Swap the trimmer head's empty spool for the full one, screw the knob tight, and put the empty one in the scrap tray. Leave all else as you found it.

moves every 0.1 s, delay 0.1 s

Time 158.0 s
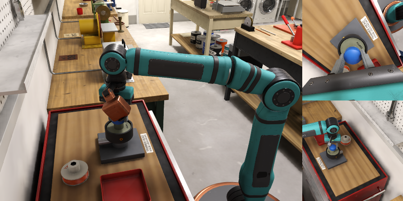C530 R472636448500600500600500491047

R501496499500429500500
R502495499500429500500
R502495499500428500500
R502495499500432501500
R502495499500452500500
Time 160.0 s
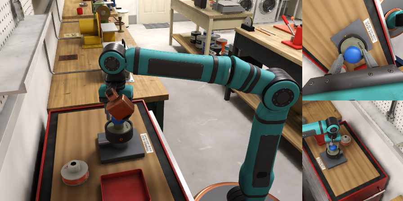C530 R472635448500600500599499483058

R502499500500572501500
R502499499500572501500
R502499499500571500500
R502499499500571500500
R501499500500571500500
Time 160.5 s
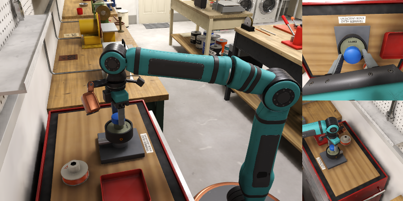C530 R472635448500600500535500406058

R501499500501571500500
R501499500501571500500
R502499500501571500500
R502499500500571501500
R502499500500571501500
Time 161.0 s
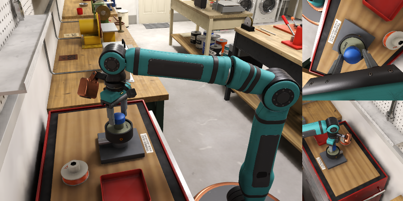C530 R472635448501600500437500423058

R502499499500571500500
R501499499500571500500
R501499499500571500500
R501499500500571500500
R502499500500572499500
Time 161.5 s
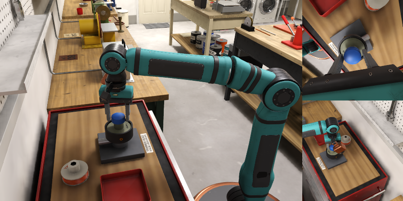C530 R472636448500600500400500505058

R502499500500572499500
R501499500500571499500
R501499499500567500500
R501499500500548500500
R502499500500522500460
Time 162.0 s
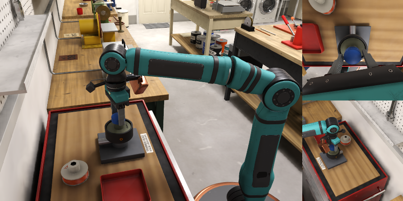C530 R472636448500600500462500592058

R502498500500485500460
R502498500500456500460
R502498499500437500490
R502498500500430500490
R502498500500428500490
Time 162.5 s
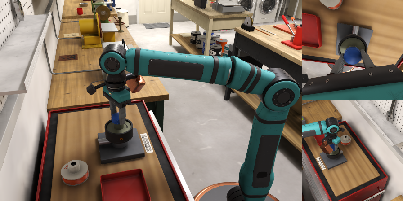C530 R472636448500600500431500572048

R502498500500428500500
R502498500500429500500
R501497500500429500500
R501497500500429500500
R501497500500428500500
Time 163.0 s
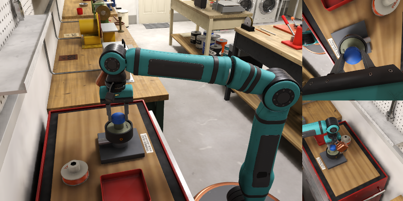C530 R472636448500600500403500477048

R501497500500428500500
R501497500500429500500
R501497500500429500500
R501497500500429500500
R501497500500429500500
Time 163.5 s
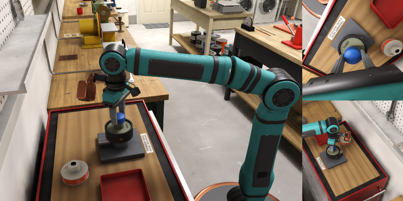C530 R472636448500600500471500404048

R501497500500429500500
R501496499500429500500
R501496499500428500500
R501496499500428500500
R501496499500428500500
